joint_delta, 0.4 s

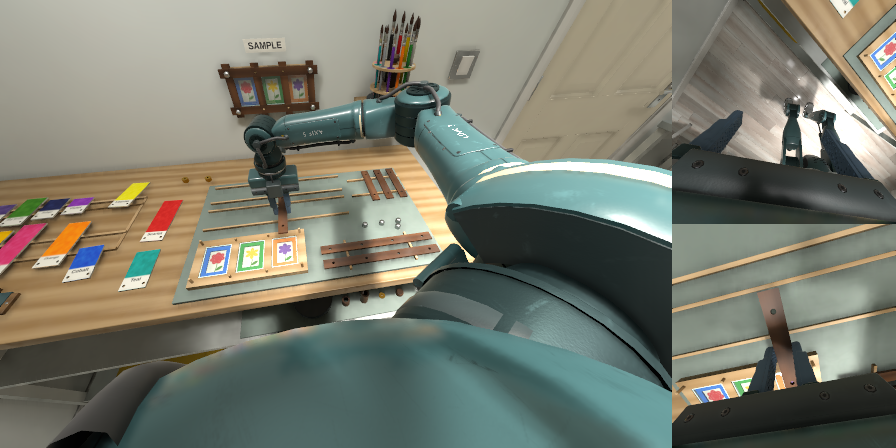R joints 88 40 -99 85 -91 80 75, 521 -221 930, 0 -1 -100, -50 -86 0, 23. L joints 112 65 -86 126 -68 104 -116, 331 251 1129, 0 0 -100, 0 -100 0, 110. Torso joints 428. Base. Head -40 48. Camera 90 -51 1354, 51 -43 -74, -64 -77 0

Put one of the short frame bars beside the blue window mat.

R513357490449519500589495 L506497504494507507500500 T494 B500500500 E501500
